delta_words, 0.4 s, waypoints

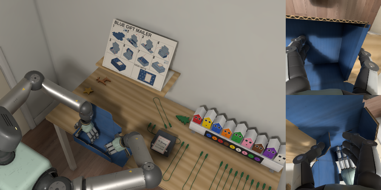R -131 1414 836, -47 82 34, -70 -11 -71, 43, tips 0 -31 144, 23 30 146, 0 30 146, -23 30 146. L -309 1431 929, -16 98 9, -85 -18 50, 121, tips 0 70 145, 23 -71 146, 0 -68 146, -23 -77 144. Base. Camera 2243, 2 75 66, 100 -3 0

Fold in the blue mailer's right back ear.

R left 45 down 1 away 33 tipnear 3 cw 14 tipright 3 open 3t500496501i500501500m500500500r500500500 L left 2 down 13 tipaway 2 tipleft 3 open 1t500500500i500497499m500499500r500509502 B500500500
